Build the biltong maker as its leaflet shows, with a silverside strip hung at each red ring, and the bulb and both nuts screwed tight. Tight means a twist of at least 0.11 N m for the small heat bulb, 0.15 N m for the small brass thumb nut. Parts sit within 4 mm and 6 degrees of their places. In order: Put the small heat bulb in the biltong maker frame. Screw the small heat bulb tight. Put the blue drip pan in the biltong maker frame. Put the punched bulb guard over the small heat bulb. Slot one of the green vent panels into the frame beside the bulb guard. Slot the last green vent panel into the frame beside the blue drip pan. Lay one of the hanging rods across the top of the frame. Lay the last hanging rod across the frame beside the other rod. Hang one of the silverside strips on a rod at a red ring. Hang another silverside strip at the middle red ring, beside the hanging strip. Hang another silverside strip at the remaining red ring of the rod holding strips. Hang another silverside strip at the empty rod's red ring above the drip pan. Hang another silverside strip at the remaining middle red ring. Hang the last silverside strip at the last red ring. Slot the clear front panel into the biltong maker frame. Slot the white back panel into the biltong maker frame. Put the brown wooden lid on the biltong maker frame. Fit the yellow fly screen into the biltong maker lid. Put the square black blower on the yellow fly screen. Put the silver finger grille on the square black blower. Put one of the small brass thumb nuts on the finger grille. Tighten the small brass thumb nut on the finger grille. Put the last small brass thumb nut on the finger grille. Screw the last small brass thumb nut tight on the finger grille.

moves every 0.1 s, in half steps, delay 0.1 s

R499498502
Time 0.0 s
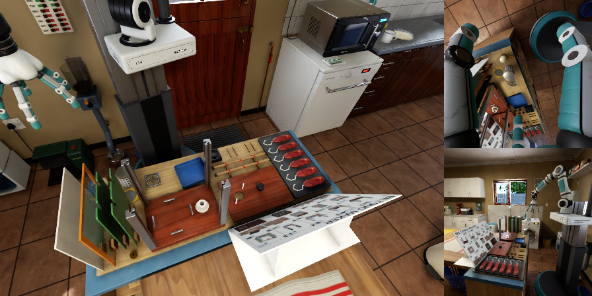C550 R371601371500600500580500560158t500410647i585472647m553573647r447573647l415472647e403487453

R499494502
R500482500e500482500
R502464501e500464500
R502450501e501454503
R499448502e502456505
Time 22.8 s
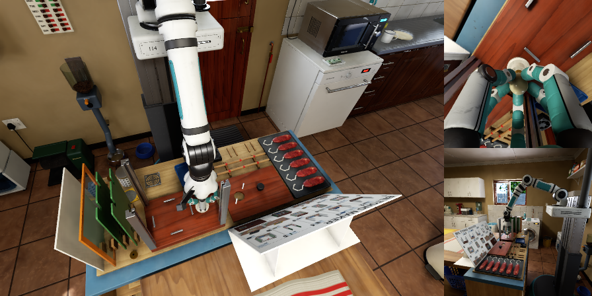C550 R485664332500600500486500599025t500481647i520494646m513517647r488517647l481494647e466516387

R498498500500566500500
R498498502500588500500i492503496r506492495
R498498502500594500500t500507497i491503496m494492495r506491495l508502496
R498498502498596500500t500508496i490504495m493491494r507490494l509503495
R498498502498596500500
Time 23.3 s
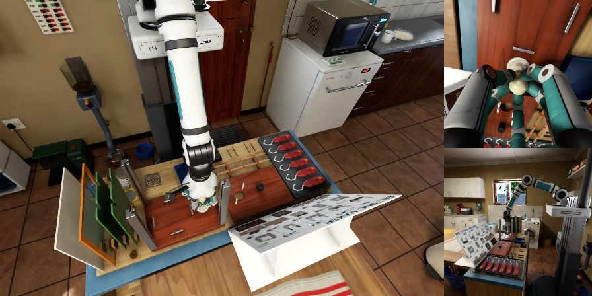C550 R484664332500600500541500591024t500481647i519494646m512517647r489516647l482494646e466517386

R498498502500596500500
R498498500500596500500m493491495
R500498500500596500500
R500498500500596500500
R500498500500596500500
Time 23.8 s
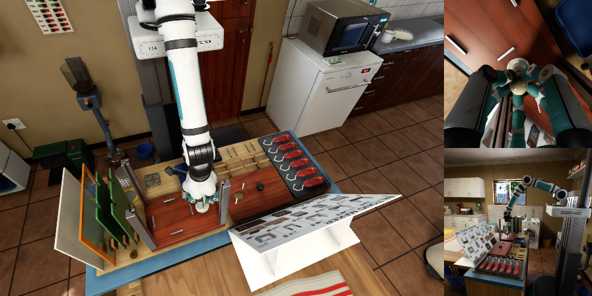C550 R484664332500600500597500525023t500481647i519494646m513516646r489516647l482494646e466517386

R500498500498596500500
R500498500498596500500
R500498500498594498500
R500498500500568498500
R500498500500530500500
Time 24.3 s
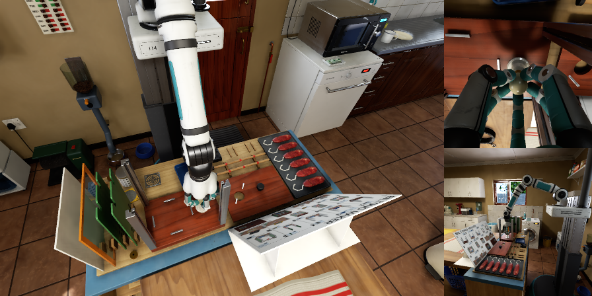C550 R484664332500600500581500442023t500481647i519493646m512516646r489516646l482494646e466517386

hold
hold
Rt500508496i491504495m493493495r505492495l508502496
Rt500504498i496502498m497497498r502496498l504501498
Rt500499500i501500500m501500500r500501500l500501500
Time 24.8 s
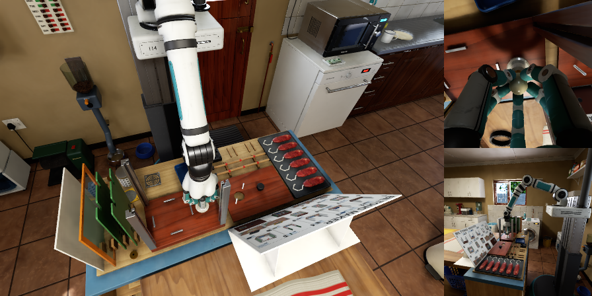C550 R484664332500600500572501431023t500481647i519493646m512516646r489516646l482494646e466517386

Rm501500500l499500500
Rm501501500r500501500
Rt500500499i501500500l499500500
Rt500499500i502500500m501502500r499502500l498500500
Rt500497500i503499500m501502500r498503500l497499500
Rt500497500
Ri501500500l499500500
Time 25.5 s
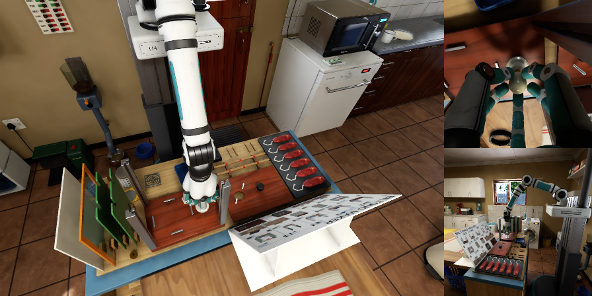C550 R485664332500600500573500431030t500477647i522492647m514518646r487519647l478493646e466517386

hold
R498498502500472500500m500501500
R498498502500434500500l499500500
R498498502500412500500
R498498502500406500500
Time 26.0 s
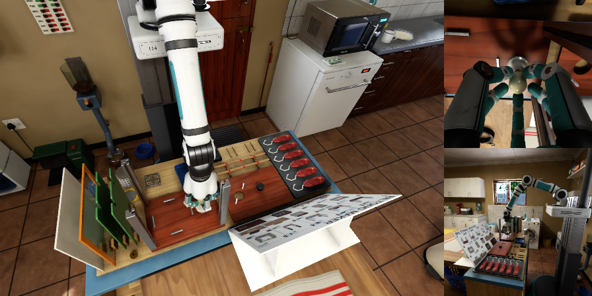C550 R485664332500600500590500457033t500475647i523492647m514519647r486520647l477493646e466517386

R498498502500404498500
R498498502500404498500
R496498502500404500500
R498498502500404500500
R498498502500404500500
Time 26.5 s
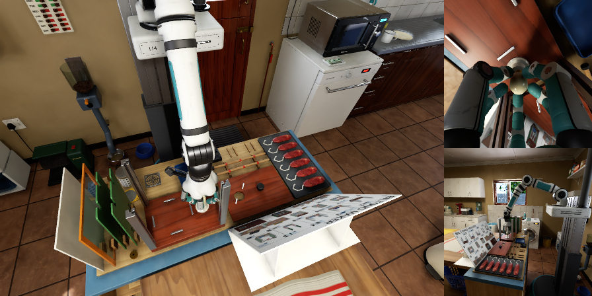C550 R484664332500600500591500543033t500475647i523492647m514520647r486520647l477492646e466517386

R498498502500404500500
R498498502500404500500
R498498500500404500500
R498498500498404498500
R498498502500406498500
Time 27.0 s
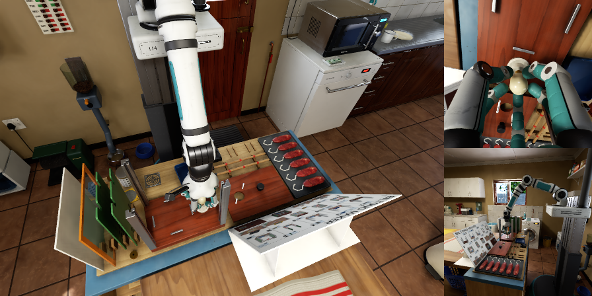C550 R485664332500600500524500597033t500475647i523492647m514520647r486520647l477492646e466517386

R498498502500432500500
R498498502
R498498502500494500500
hold
Rt500502499r500499500
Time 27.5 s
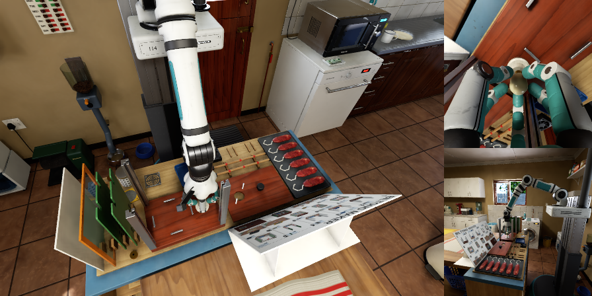C550 R485664332500600500485500599033t500475647i523492647m514520647r486520647l477492646e466517386

Rt500505499i496501500m498497500r502496500l503501500
Rt500506500i495502500m497496500r503496500l504501500
Ri495502500m497496500r503496500l504501500
Rt500504500i495502500m499500500r501500500l504501500
Rt500500499i500500499m500500499l504502500
Rt500502499i498501499m498498499r502497499l501500500
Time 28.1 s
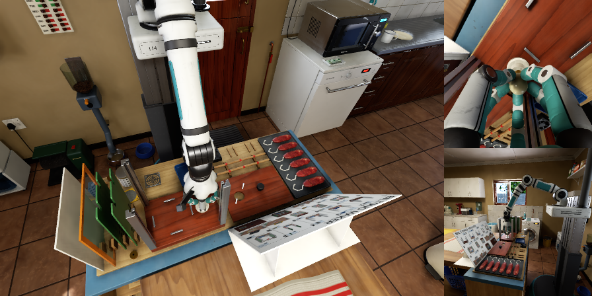C550 R485664332500600500485500599027t500481647i519494647m513518647r487518648l481494647e466517386

Rt500505498i493502497m495493497r505492496l505501497
Rt500507497i490503495m493490495r507490494l508502495
R498498502498528500500i491503496m494492496r506492495l507502496
R498498502498566500500
R498498502500590500500
R498498500500596500500t500507497i490504495m494492495r507491495l508503496
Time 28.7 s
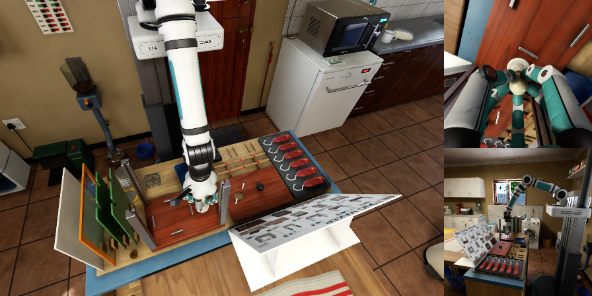C550 R484664332500600500516500599024t500482647i518494647m512517647r488516647l482494646e466517387

R498498500500596500500i489504494m493491494l509503495
R500498502500596500500t500508496i488504494m493490494r507490494
R500498502500596500500
R500498500500596500500
R500498500498596500500i489505494
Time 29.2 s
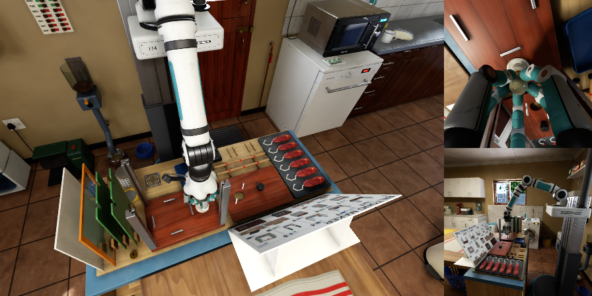C550 R484664332500600500587500550023t500482647i518493647m513516647r488516647l482494646e466517386

R500498500498596500500
R500498500500596500500
R500498500500596498500
R500498500498596500500
R500498500498594500500
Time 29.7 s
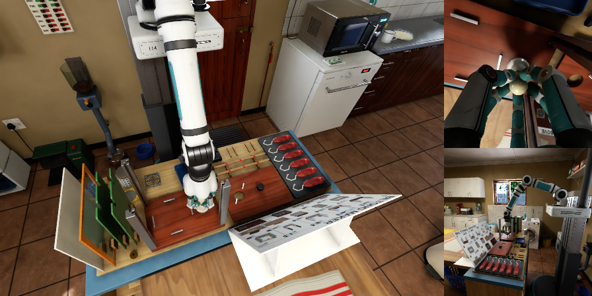C550 R484664332500600500593500464023t500481647i518493647m513516647r488516647l482494646e466517386

R500498500500568500500
R500498498500530500500m492492495r507491495
hold
hold
R498498502500500500500
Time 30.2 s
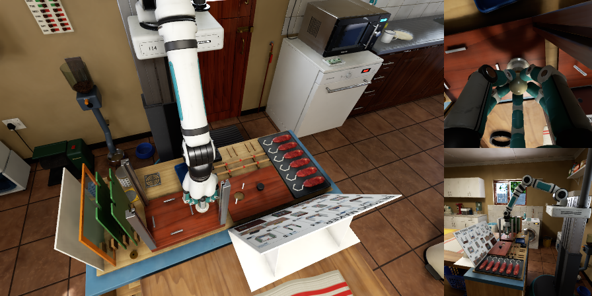C550 R484664332499600501572501431023t500481647i518493647m512516647r488516647l482493646e466517386

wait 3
Rt500506497i491504496m495493496r506493496l507503497
Rt500502499i497501499m498498499r502498499l502501499
Rt500499500i501500500m500501500r500501500l499500500
hold
Rt500499500m500501500r500501500
Ri501500500m501501500r499501500l499500500
Rt500497500i503499500m502502500r498502500l497499500
Rt500496499i504499499m502503499r498503499l496499499
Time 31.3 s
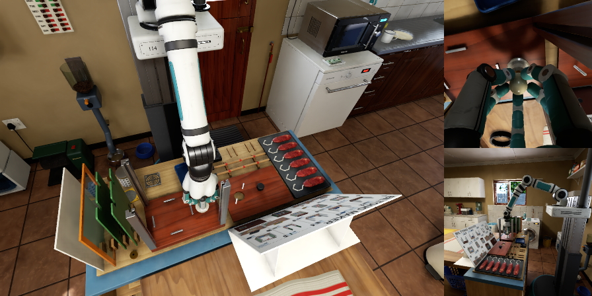C550 R484664332499600501572501431028t500479647i520493647m513518647r487518647l480493646e466517386

Rm501502500l498499500
Ri502500500r500501500l499500500
R498498502500494500500
R498498500498462498500
R500498498498428498500
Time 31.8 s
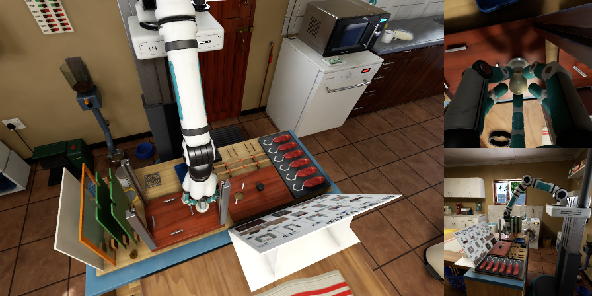C550 R484664332499600501575501434034t500475646i524492647m515520647r485520647l477492646e466517386

R498498500500410500500i499500500m500499500
R498498502500406500500
R498498502500404500500
R498498502500404500500
R498498502500404500500
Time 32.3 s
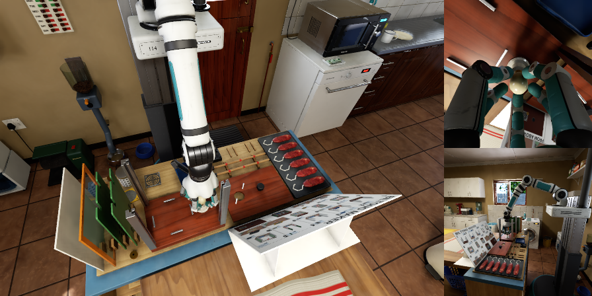C550 R484664332500600500599500512033t500475646i523492647m515520647r486520647l477492646e466517386

R498498502500404500500
R498498502500404500500
R498498502500404498500
R498498502500404498500
R498498502500404500500
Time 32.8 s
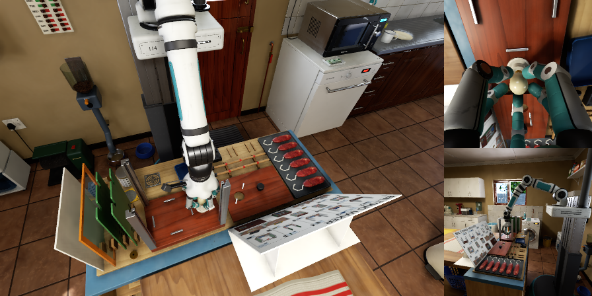C550 R485664332500600500553500585033t500475646i523492647m515520647r486520647l477492646e466517386

R498498502500404500500
R498498502500410500500
R498500502500440500500
hold
hold
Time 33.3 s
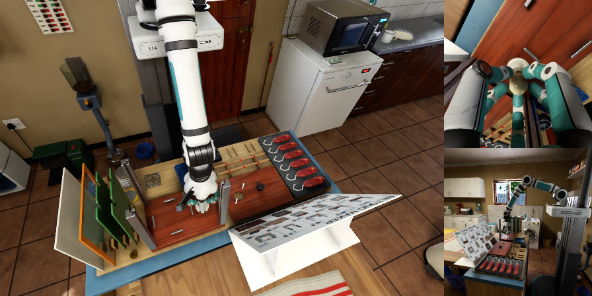C550 R485664332500600500485499599033t500475646i523492647m515520647r486520647l477492646e466517386

hold
Rt500502501i497501500m498497500r502497500l502501501
Rt500504501i495502500m496496500r503495500l504501501
Rt500504500i495502500m496495500r504495500l504502500
Rt500506500i495502500m498497500r504495500l506502500
Rt500506500i499500500m500500499r501499499l506502500
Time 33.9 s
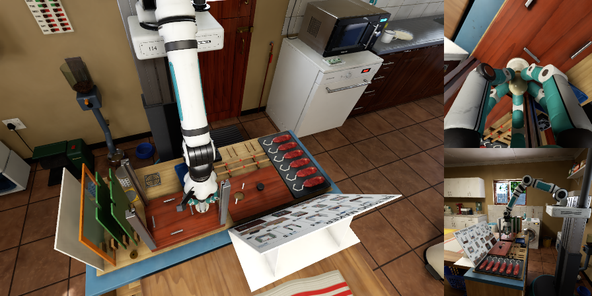C550 R484664332500600500486499599026t500479647i520494647m512517648r488517648l480493647e466517386

R498498500t500501499i496501498m497496497r503496497l503501498
Rt500504497i491503495m493491495r506491495l507502495
Ri490503495m492490495r507490495l508502495
R498498500498516500500t500505497
R498498500498554500500r507491495l508503496
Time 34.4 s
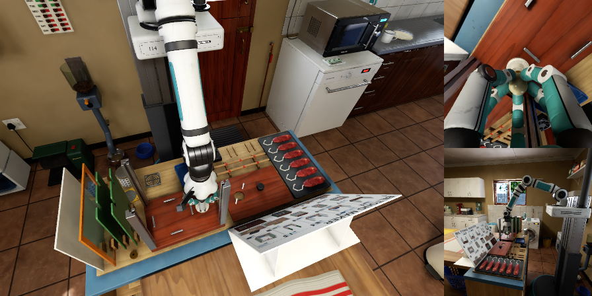C550 R484664332500600501487499599024t500480647i518494647m512516647r488516647l481494647e466517386

R498498500500584500500t500506497i490504495m493491495r508490494l509503495
R498498500500596500500i489505494m492490494l510504494
R498498500498596500500t500507497
R498498500498596500500l510504495
R498498500500596500500
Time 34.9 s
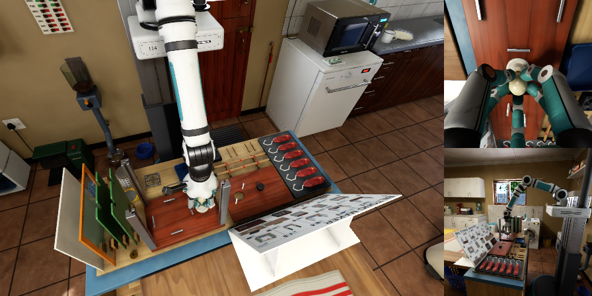C550 R484665332500600500560500580023t500481646i518494647m512516647r488516647l482494646e466517386

R498498500500596500500r508489493
R498498500498596500500
R500498500498596500500
R500498500500596500500
R498498500500596500500
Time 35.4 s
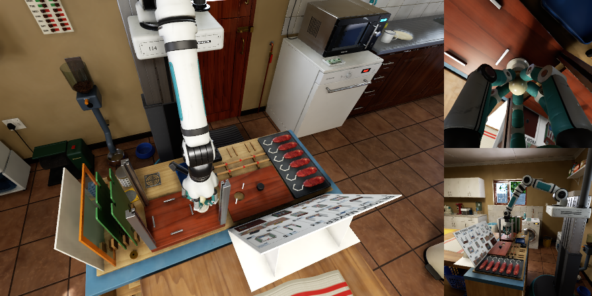C550 R484665332500600500600500504023t500480647i518493647m512515647r489515647l482494647e466517386

R498498500500596500500
R498498500498596500500
R498498500498578500500
R498498500500540500500
R498498500500512500500
